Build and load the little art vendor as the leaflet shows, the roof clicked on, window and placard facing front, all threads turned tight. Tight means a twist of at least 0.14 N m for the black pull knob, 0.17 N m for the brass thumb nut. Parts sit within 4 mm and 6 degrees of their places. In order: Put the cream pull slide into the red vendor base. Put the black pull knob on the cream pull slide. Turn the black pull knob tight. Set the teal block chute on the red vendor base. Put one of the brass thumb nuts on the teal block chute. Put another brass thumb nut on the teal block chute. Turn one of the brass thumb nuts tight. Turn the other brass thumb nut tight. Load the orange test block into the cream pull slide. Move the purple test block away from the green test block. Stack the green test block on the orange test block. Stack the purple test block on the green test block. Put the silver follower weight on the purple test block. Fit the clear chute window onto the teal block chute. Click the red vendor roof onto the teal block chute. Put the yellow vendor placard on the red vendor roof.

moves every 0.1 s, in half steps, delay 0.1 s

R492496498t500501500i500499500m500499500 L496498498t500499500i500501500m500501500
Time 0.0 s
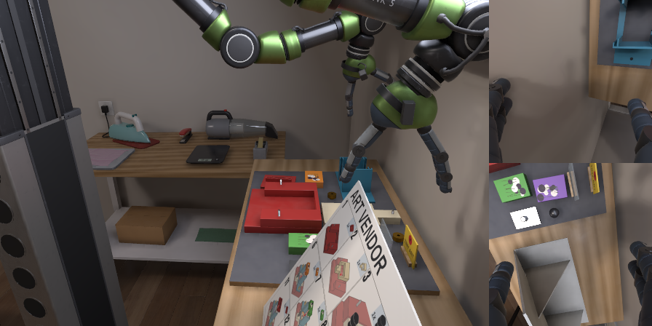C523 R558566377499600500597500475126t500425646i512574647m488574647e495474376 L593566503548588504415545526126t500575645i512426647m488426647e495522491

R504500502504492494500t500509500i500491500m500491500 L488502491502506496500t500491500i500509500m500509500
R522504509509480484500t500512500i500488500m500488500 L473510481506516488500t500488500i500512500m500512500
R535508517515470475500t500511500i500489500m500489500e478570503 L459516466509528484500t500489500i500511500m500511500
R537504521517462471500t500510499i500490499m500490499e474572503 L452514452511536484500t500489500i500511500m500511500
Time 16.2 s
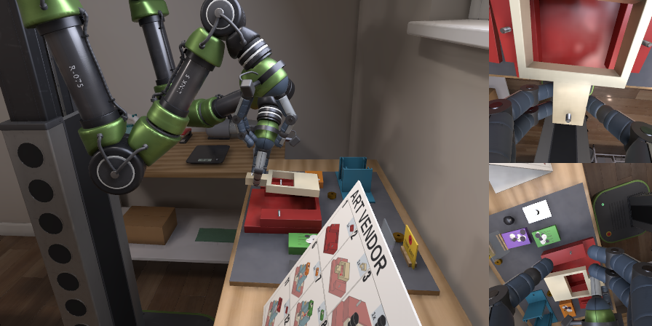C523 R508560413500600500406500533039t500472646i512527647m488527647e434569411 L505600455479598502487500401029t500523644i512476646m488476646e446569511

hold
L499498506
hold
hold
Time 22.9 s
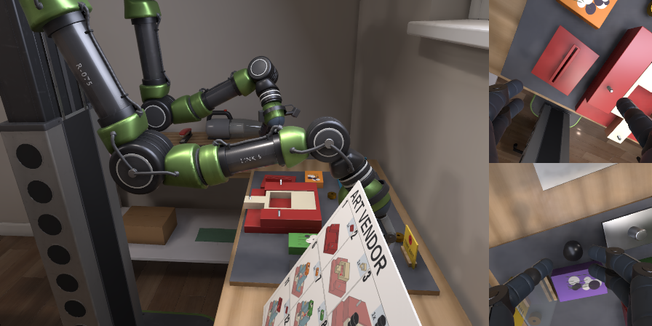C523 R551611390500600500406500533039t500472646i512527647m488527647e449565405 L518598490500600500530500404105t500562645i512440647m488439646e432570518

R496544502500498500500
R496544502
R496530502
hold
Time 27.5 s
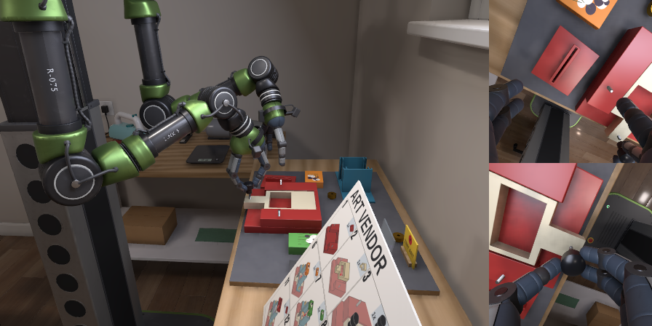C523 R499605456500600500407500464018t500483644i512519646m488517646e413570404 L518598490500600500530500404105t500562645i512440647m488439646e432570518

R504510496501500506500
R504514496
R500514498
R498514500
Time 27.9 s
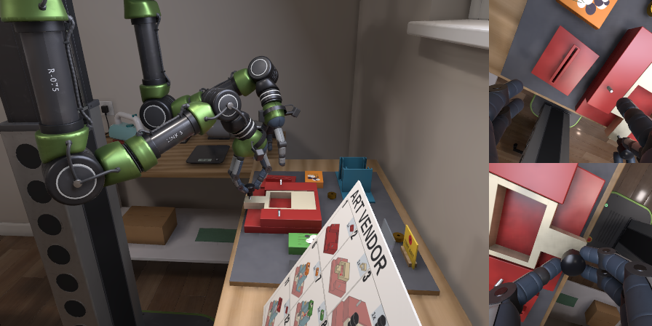C523 R500607456497600501407497464018t500483644i512519646m488517646e414570405 L518598490500600500530500404105t500562645i512440647m488439646e432570518

R498514500
hold
hold
Ri500490497m500493498
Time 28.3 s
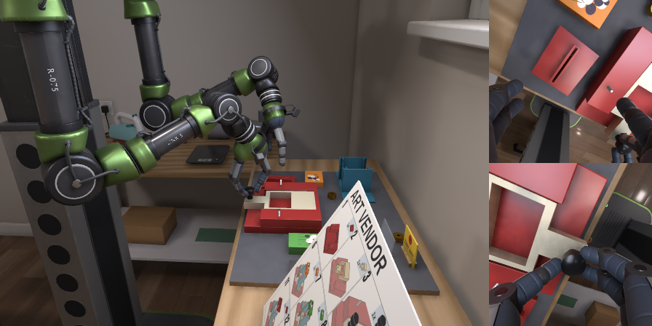C523 R500609456497600501407497464018t500483644i512519646m488518646e413570405 L518598490500600500530500404105t500562645i512440647m488439646e432570518

Ri500491497m500494498
Rt500509497i500490497m500492498
R498500500500508500500t500512496i500488496m500490497
R498502498500548500500
R498502498500596500500
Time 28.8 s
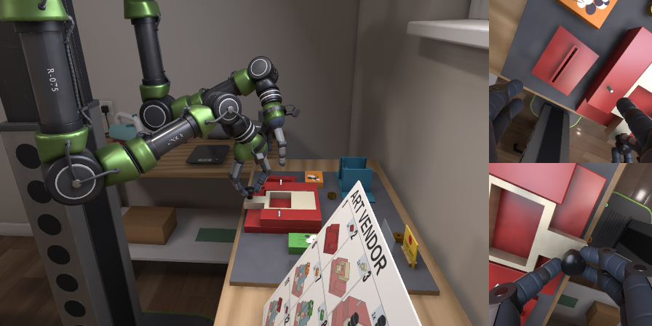C523 R500609456497600501406497466018t500483644i512519646m488517646e413570405 L518598490500600500530500404105t500562645i512440647m488439646e432570518

R498502496500630500500i500488496
R496502496500644500500
R496502496500648500500
R496502498498642500500
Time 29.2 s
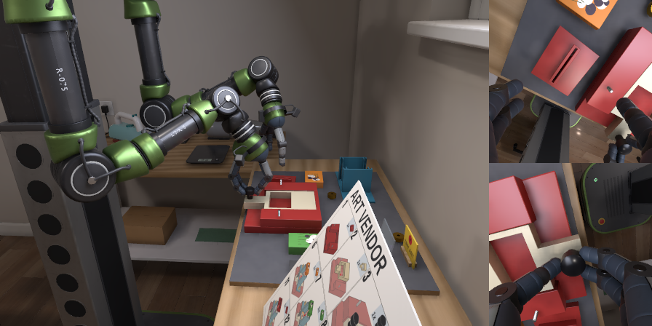C523 R500609455497600503408496538018t500483644i512518646m488517646e418570407 L518598490500600500530500404105t500562645i512440647m488439646e432570518

R496500498498602500500
hold
R498500500498518500500
hold
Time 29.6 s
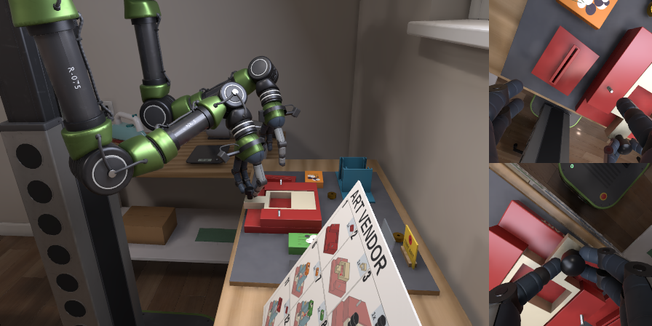C523 R500609455500600503441497581018t500483644i512518646m488517646e425570413 L518598490500600500530500404105t500562645i512440647m488439646e432570518

hold
R498502500500502500500t500510496i500491497m500493497
R498502500500504500500t500503499i500497499m500498499
R498502500500506500500t500499500i500501500m500501500
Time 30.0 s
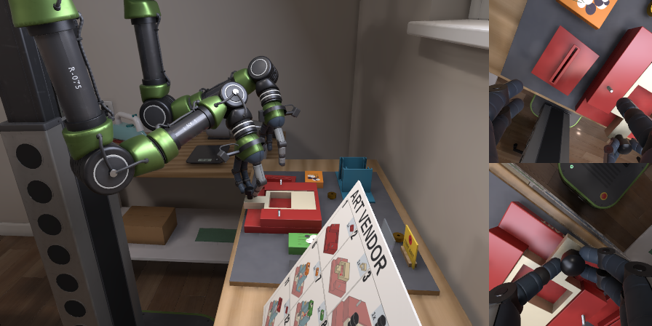C523 R500609455500600503442497581018t500483644i512518646m488517646e425570413 L518598490500600500530500404105t500562645i512440647m488439646e432570518

Rt500498500i500502500m500502500
Rt500497500i500503500m500503500
R498500500500490500500
R498498500500450498500
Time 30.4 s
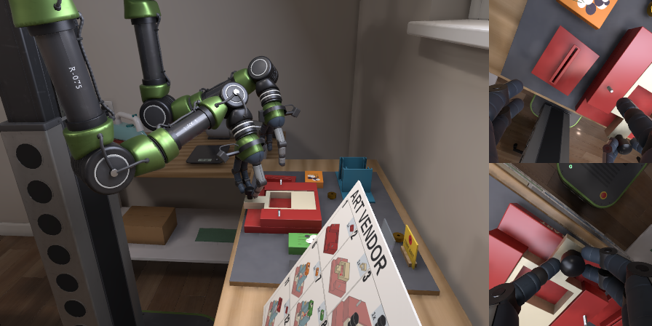C523 R500609455500600503444497583023t500480645i512521646m488520646e425570413 L518598490500600500530500404105t500562645i512440647m488439646e432570518

R498498500498406498500t500498500
R496498500498374496500m500501501
R496498500498362496500t500498501m500502501
R498498502498358496500t500498501i500501501
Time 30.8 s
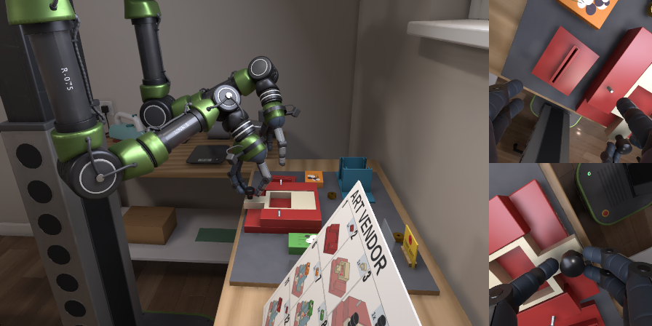C523 R500609455499600502405498532027t500478645i512522646m488522646e417570407 L518598490500600500530500404105t500562645i512440647m488439646e432570518

R500498502498366496500t500502501i500497501m500497500
R500496502498404496500t500504500m500496500
R500496500500456496500t500503499i500498499m500497499
R498498500500528498500t500510497i500492498m500492498
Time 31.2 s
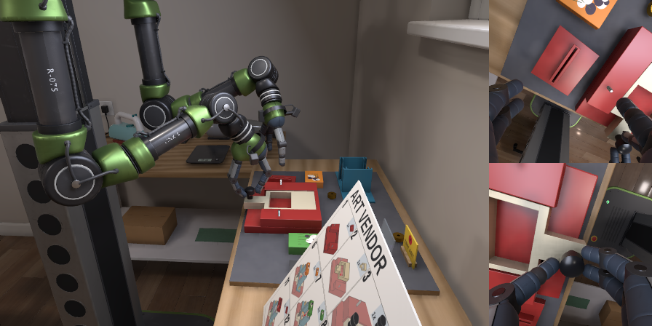C523 R500609456500600500404500472023t500480645i512520647m488519647e413570404 L518598490500600500530500404105t500562645i512440647m488439646e432570518

R498500498500588500500t500504499i500496499m500497499
R498500498500626500500t500508497i500493498m500493498
R500500498500640500500t500512495i500491497m500491497
R500500500500642500500
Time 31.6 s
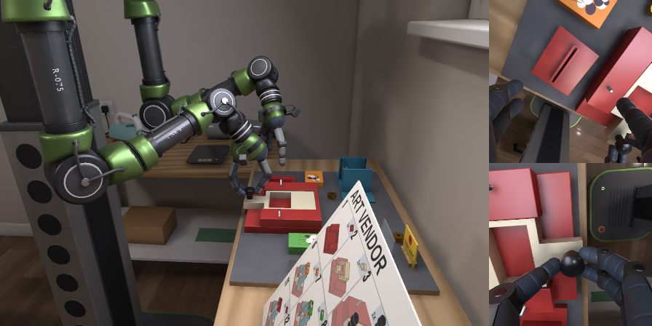C523 R500609455499600500405499531019t500482644i512518646m488518646e417570407 L518598490500600500530500404105t500562645i512440647m488439646e432570518

R500498500498634498500t500508497i500493498m500493498
R500498500498594498500t500502500i500498500m500498500
R500498500498540500500t500498500i500501500m500501500
R500498500500468500500t500497500i500502500m500502500
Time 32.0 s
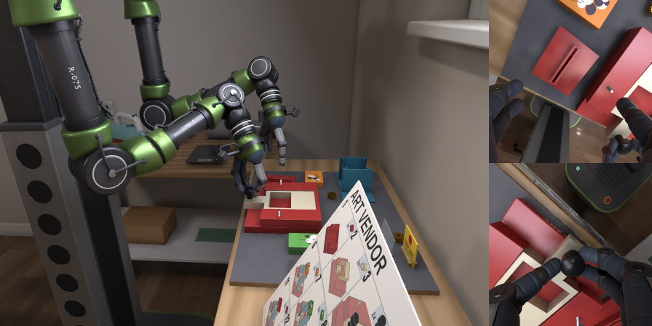C523 R500609455500600500439500579020t500482644i512519646m488518646e424570413 L518598490500600500530500404105t500562645i512440647m488439646e432570518

R500500500500410502500t500497500i500502500m500502500
R498500500500376500500m500502500
R498498500500364500500
R496498500502362498500
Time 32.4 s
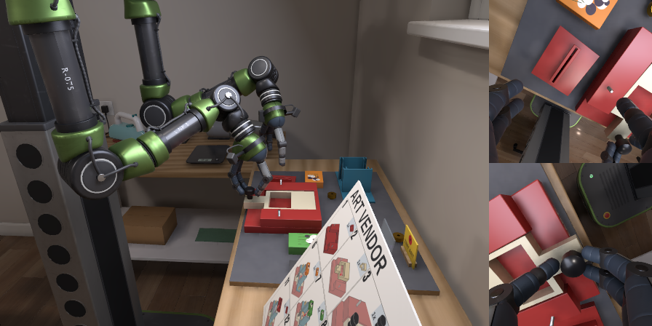C523 R500609455499600500408499540025t500479644i512521646m488521646e420570409 L518598490500600500530500404105t500562645i512440647m488439646e432570518

R498498502502368498500t500502501i500497500m500497500
R500498502502406496500t500503499i500496499m500496499
R500498502502456496500t500511496i500490497m500490497
R498498500500528498500t500518492i500486495m500486495
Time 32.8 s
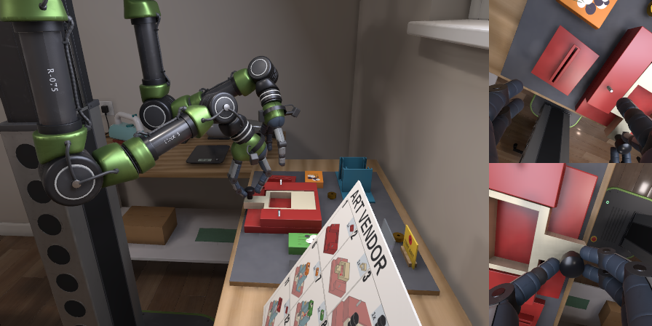C523 R500609456500600500404500471020t500481644i512518646m488519646e412570404 L518598490500600500530500404105t500562645i512440647m488439646e432570518

R498500498500588500500i500486495m500486495
R498498498500626500500t500517493i500486495m500485495
R502498500500640498500t500516494
R502498500500642498500
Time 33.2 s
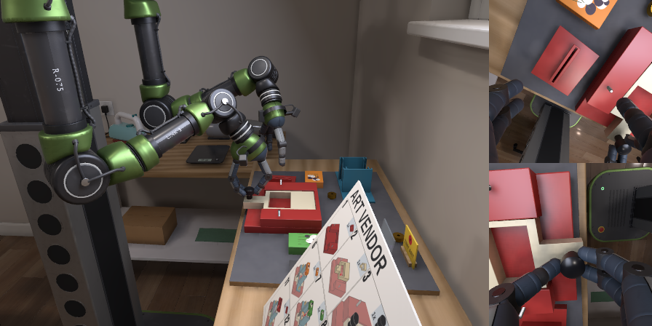C523 R499609455499600500402499520018t500483643i512517645m488518646e415570405 L518598490500600500530500404105t500562645i512440647m488439646e432570518

R502498500498634498500t500512496i500490497m500489497
R500496498498594500500t500504499i500496499m500496499
R500496498498540500500t500499500i500501500m500501500
R500498500498468500500t500498500i500501500m500502500
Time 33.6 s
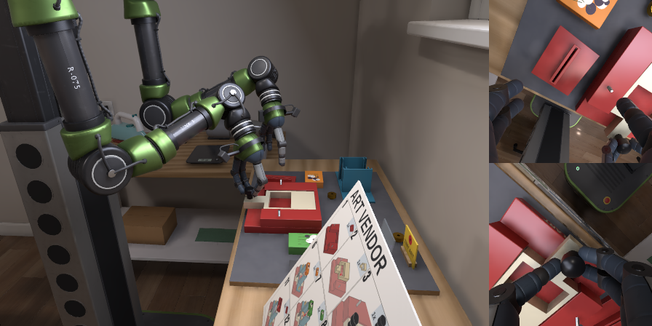C523 R500609455500600500438500579019t500482644i512518646m488519646e424570413 L518598490500600500530500404105t500562645i512440647m488439646e432570518

R500500500500412500500
R498500502500376500500
R498498500500364500500i500499499
R498498500500362498500
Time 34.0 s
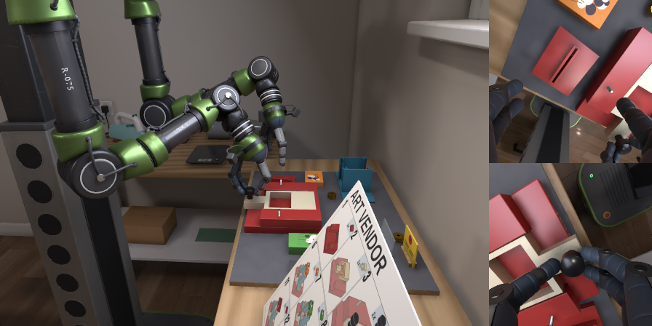C523 R500609455499600500408499540023t500480644i512520646m488520646e420570409 L518598490500600500530500404105t500562645i512440647m488439646e432570518

R498498500502370498500t500496501i500498500m500498500
R498498500502406496500t500505499i500495499m500494499
R500498500502456498500t500514495i500489496m500488496
R500498500500528498500t500521491i500484494m500484494
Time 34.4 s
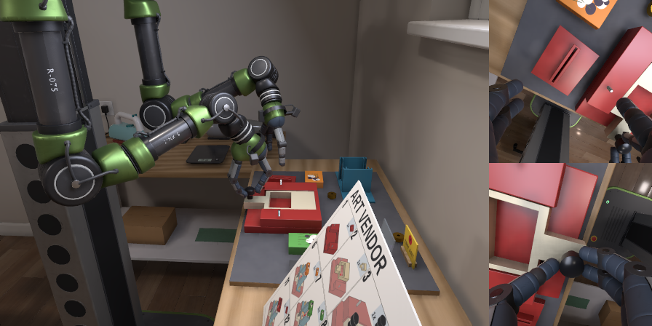C523 R500609455500600500404500472021t500480644i512518646m488518646e413570404 L518598490500600500530500404105t500562645i512440647m488439646e432570518

R498500498500588500500t500518492
R498500498500626500500i500484495m500484494
R500498500500640498500t500517493
R500498500498642498500
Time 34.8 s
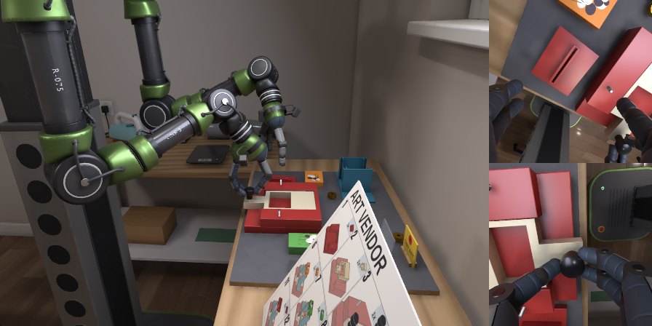C523 R500609455499600501405499530017t500483643i512517646m488517646e417570407 L518598490500600500530500404105t500562645i512440647m488439646e432570518

R500496500498636500500t500513495i500488496m500489496
R500496498498594500500t500504499i500496499m500496499
R502498498498540500500t500499500i500501500m500501500
R500498500498468500500t500498500i500502500m500502500
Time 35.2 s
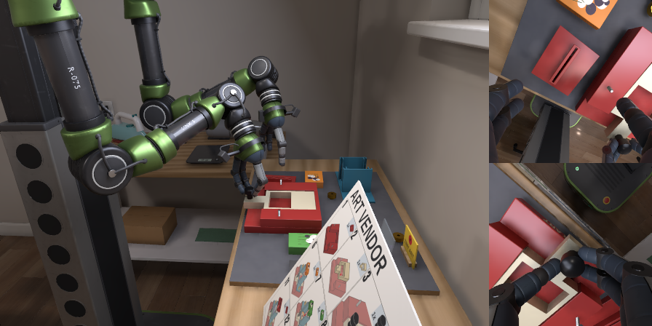C523 R500609455500600500438500579019t500482643i512517646m488518646e424570413 L518598490500600500530500404105t500562645i512440647m488439646e432570518

R500498502500412500500
R498500502500376500500
R498500500500364500500
R496498500500362498500i500498499
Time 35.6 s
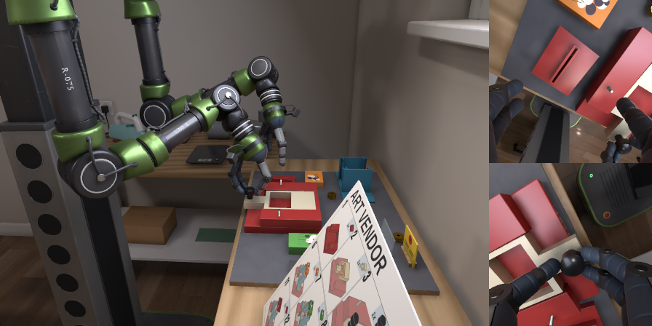C523 R500609456499600500408499540023t500480643i512520646m488519646e420570409 L518598490500600500530500404105t500562645i512440647m488439646e432570518

R498498500502368498500t500500502i500498500m500499501
R498498500502406496500t500496502i500501501m500501501
R500498500502456496500t500505499i500495499m500495499
R498498500500528498500t500516494i500487496m500486495
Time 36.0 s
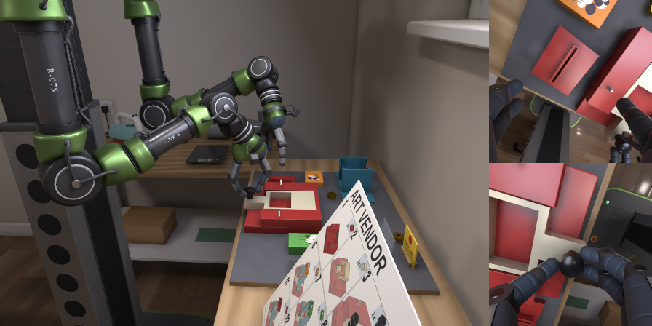C523 R500609456500600500404500472024t500478645i512519646m488520647e413570404 L518598490500600500530500404105t500562645i512440647m488439646e432570518

R498500498500588500500t500522490i500482493m500482493
R500500498500626500500t500518492i500485494
R502498498500640500500t500516494i500486495m500486495
R502498500500642498500t500514495i500487496
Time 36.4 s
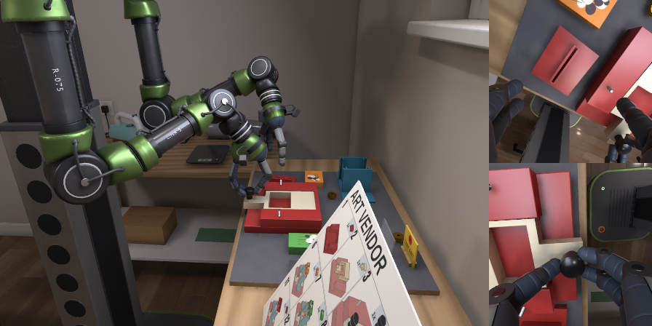C523 R500609455499600500402499520017t500483643i512516646m488517646e415570405 L518598490500600500530500404105t500562645i512440647m488439646e432570518

R500498500498636498500i500488496m500487496
R500498500498596498500t500513496
R500498500498552500500t500512496i500489496m500488496
Rt500510496m500489496
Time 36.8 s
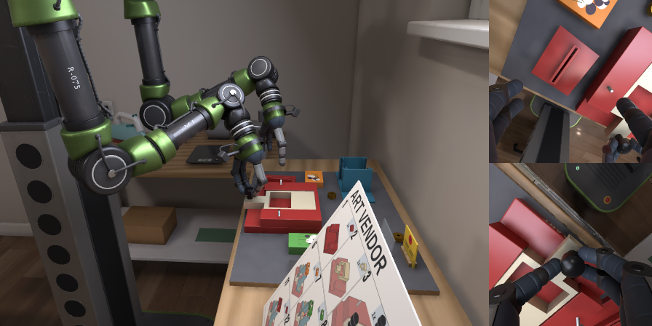C523 R499609455501600500439500579018t500483644i512517646m488517646e424570413 L518598490500600500530500404105t500562645i512440647m488439646e432570518

R502498500t500509497i500491497m500490497
Rt500508497i500492497m500491497
R502498500500498500500t500505498i500494498m500494498
R502498500500496500500t500502499i500498499m500498499
R500498500500488500500t500499500i500501500m500501500
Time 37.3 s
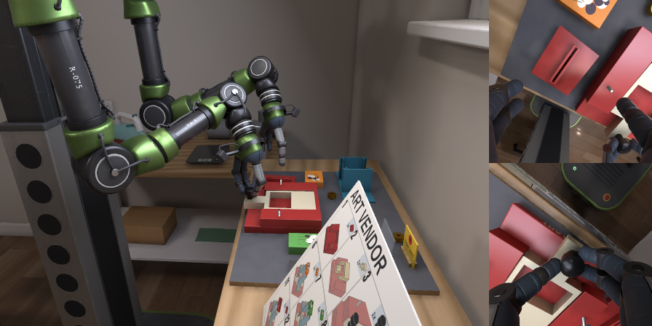C523 R500609455500600500442500582018t500482644i512517646m488517646e425570414 L518598490500600500530500404105t500562645i512440647m488439646e432570518

R500498500500450500500t500498500i500502500m500502500
R500498502500408500500t500497500i500502500m500502500
R498500502500376500500t500498500
R496500500500364500500t500499500
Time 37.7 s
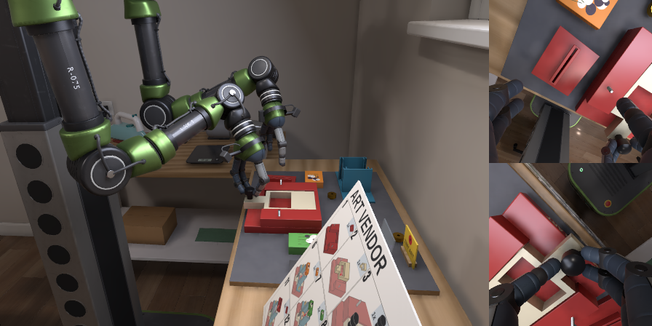C523 R500609455499600500418500558024t500480644i512521646m488520646e420570409 L518598490500600500530500404105t500562645i512440647m488439646e432570518

R496498500502360500500t500501500
R498498500502368498500t500501501i500497500m500498500
R500498502502406496500t500500501i500498500
R500498502502458496500t500507498i500493498m500492498
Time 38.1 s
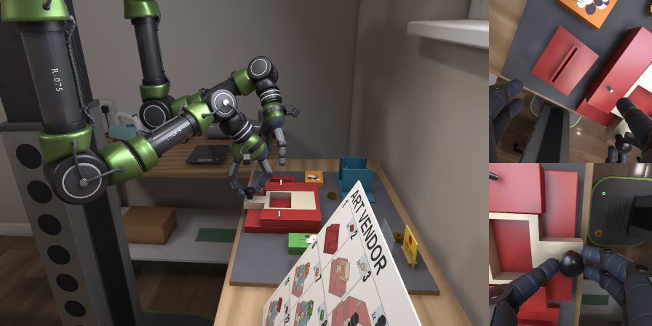C523 R500609456498600499401498490024t500479644i512520646m488520646e414570405 L518598490500600500530500404105t500562645i512440647m488439646e432570518

R500498500500528498500t500517493i500486495m500485495
R498500498500588500500t500520491i500483493m500483493
R500500498500626500500t500516493i500486495m500485494
R500498500500640498500t500515494m500486495
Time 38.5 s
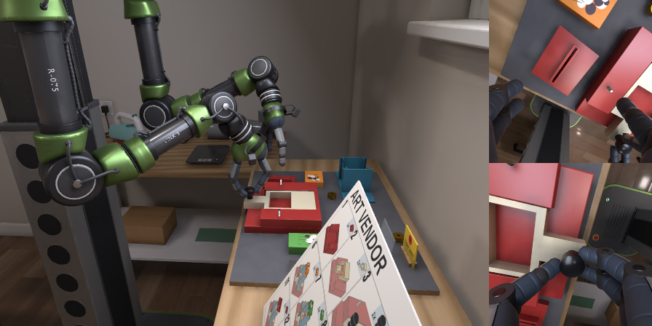C523 R500609455499600500401499490018t500482643i512517646m488517646e414570404 L518598490500600500530500404105t500562645i512440647m488439646e432570518

R500498500500642498500t500514495i500487496m500487496
R500498498498634498500t500511496i500491497m500490497
R500496498498594500500t500504499i500497499m500497499
R500498500498540500500t500499500i500501500m500501500
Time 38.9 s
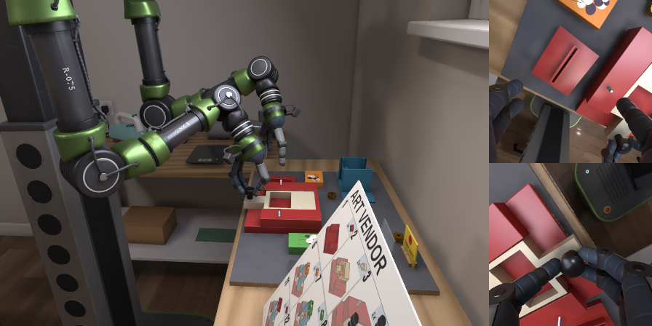C523 R500609455500600501431500573018t500482644i512518646m488517646e424570413 L518598490500600500530500404105t500562645i512440647m488439646e432570518

R500498500500468500500t500498500i500502500m500502500
R500498500500412500500
R498498500500376500500
R496498500500364500500
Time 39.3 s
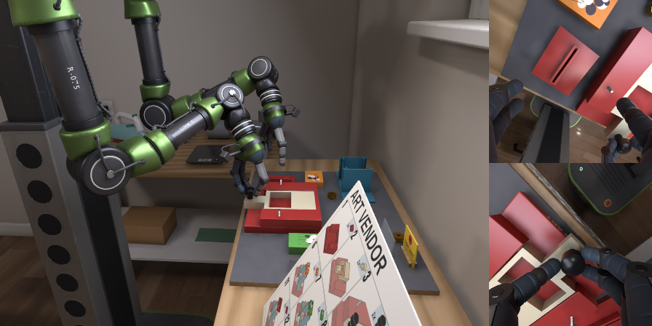C523 R500609456500600500418500558023t500480644i512521646m488519646e420570409 L518598490500600500530500404105t500562645i512440647m488439646e432570518

R496500500500362500500
R498498502500368498500t500497502i500497501m500499501
R500498502502406496500t500504499i500495499m500495498
R500498500502456496500t500514495i500489496m500488496
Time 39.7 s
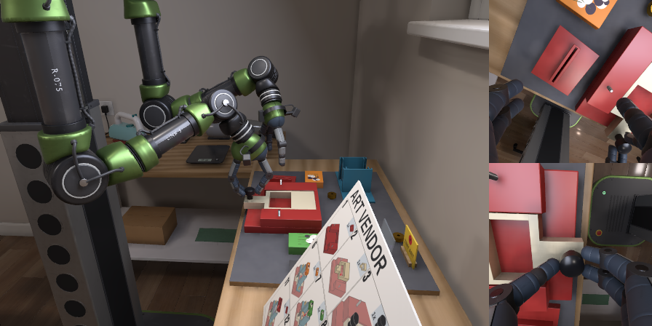C523 R500609456499600499402499481024t500479645i512520646m488519647e413570404 L518598490500600500530500404105t500562645i512440647m488439646e432570518

R500498498500530498500t500521491i500484493m500483493
R498500498500588500500i500485494
R500500498500626500500t500517494i500485495
R500498498500638500500t500516494m500486495
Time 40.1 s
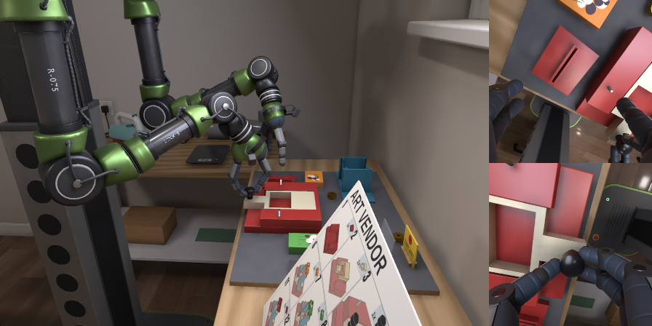C523 R500609456499600500400499500017t500483643i512518645m488516645e415570405 L518598490500600500530500404105t500562645i512440647m488439646e432570518

R500498498498642498500
R500498500498636498500t500512496i500489497m500489497
R500496500498594498500t500504499i500496499m500496499
R500498500498540500500t500499500i500501500m500501500
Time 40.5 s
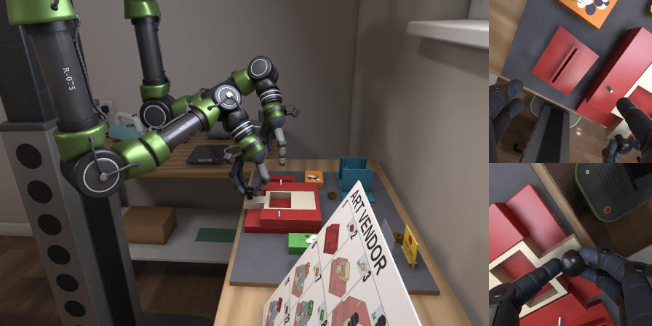C523 R500609455500600501425500566018t500483644i512518646m488516646e422570411 L518598490500600500530500404105t500562645i512440647m488439646e432570518

R498498500500468502500t500498500i500502500m500502500
R498498500500412502500m500501499
R498498500500376500500
R496500500500364498500
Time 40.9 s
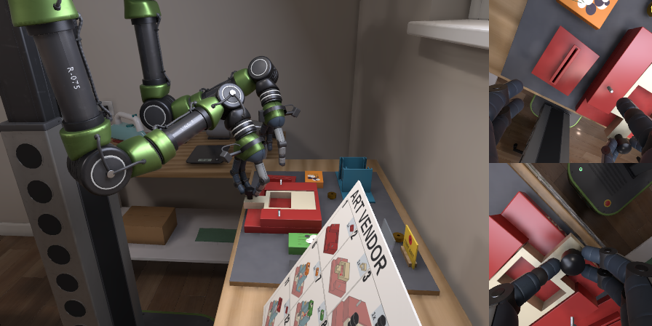C523 R500609456499600500424499565022t500481644i512521646m488518646e423570411 L518598490500600500530500404105t500562645i512440647m488439646e432570518

R496500500500360498500i500499499
R498498500500368498500t500500501i500497500m500503501
R500496500502406498500t500505499i500495499m500497500
R500498500502456498500t500513495i500489496m500490497
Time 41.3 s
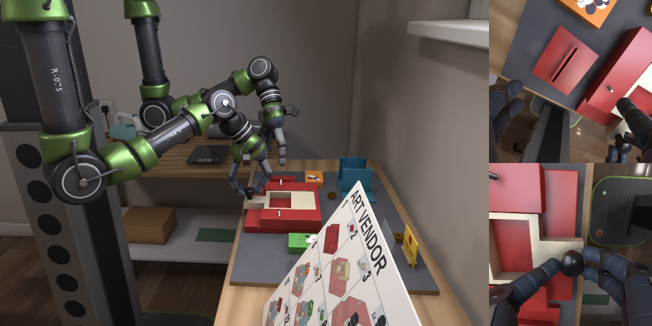C523 R500609456499600499402499481023t500480644i512520646m488519646e413570404 L518598490500600500530500404105t500562645i512440647m488439646e432570518

R498500500502528498500t500520491i500484494m500483494
R498500500500586500500t500518492
R498498500500626500500i500485495
R500498500500640498500
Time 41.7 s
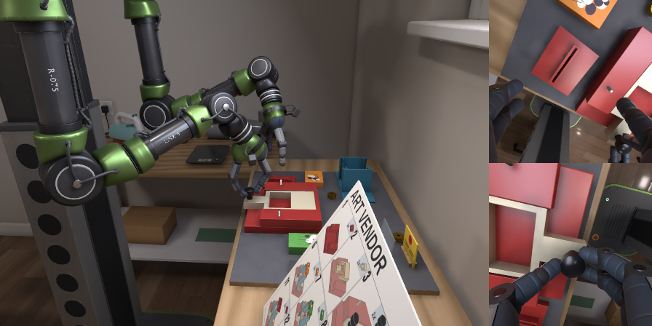C523 R500609455499600500401499490018t500483643i512517645m488517645e414570404 L518598490500600500530500404105t500562645i512440647m488439646e432570518

R500498498498644498500t500517493
R502498498498634498500t500513495i500489496m500489496
R500496498498594500500t500504499i500496499m500496499
R500496500498540500500t500499500i500501500m500501500
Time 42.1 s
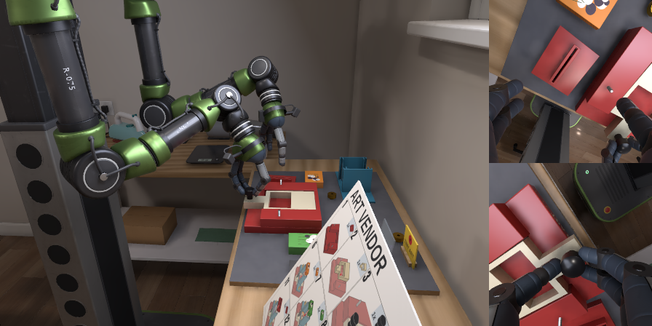C523 R500609455500600501431499573018t500483643i512518645m488517645e424570413 L518598490500600500530500404105t500562645i512440647m488439646e432570518

R500498502500468500500t500498500i500502500m500502500
R500500502500412500500i500501500
R498500500500376500500
R496498500500364500500
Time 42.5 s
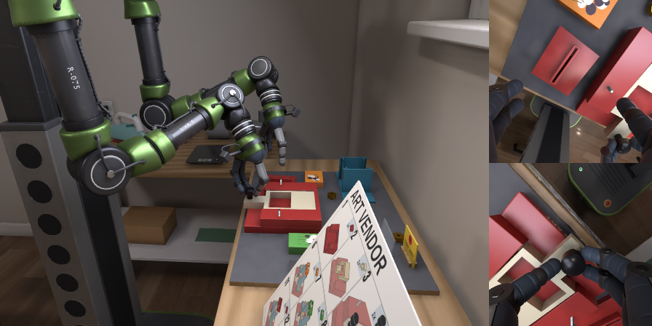C523 R500609456500600500424499565022t500481643i512521646m488520646e423570411 L518598490500600500530500404105t500562645i512440647m488439646e432570518

R496498500500360498500i500498499
R498498500502368498500t500496502i500498501m500502501
R500498500502406496500t500504499i500496499m500496499
R500498500502456498500t500513496i500490497m500489497
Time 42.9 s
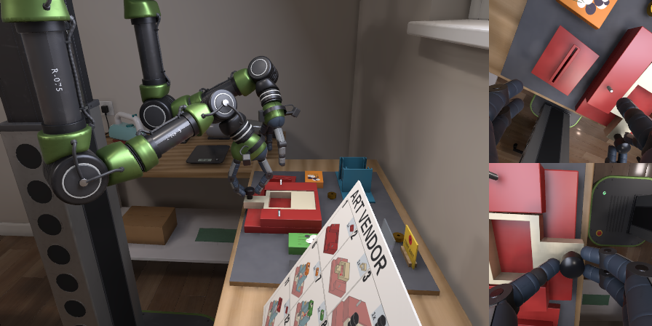C523 R500609456499600499402499481024t500479644i512519646m488520646e413570404 L518598490500600500530500404105t500562645i512440647m488439646e432570518

R500498500500528498500t500522491i500484494m500482494
R498500500500588500500t500515494i500488495m500486495
R498500500500626500500t500515494i500487496m500485495
R500498500500640498500i500488496m500486495
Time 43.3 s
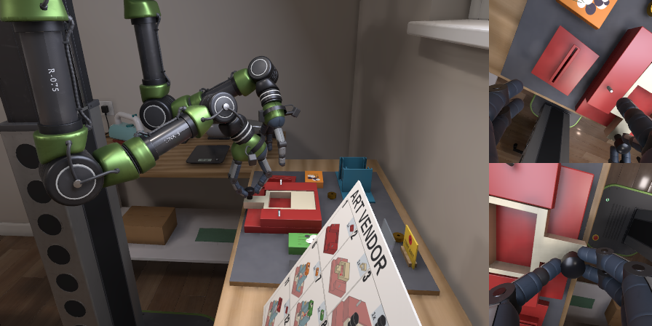C523 R500609455499600500401499490018t500483643i512516645m488518646e414570404 L518598490500600500530500404105t500562645i512440647m488439646e432570518

R500498498498642498500t500516494i500487496m500485495
R502498498498636498500
R502498498498596498500
R502498500498552500500t500513495i500487495m500485495
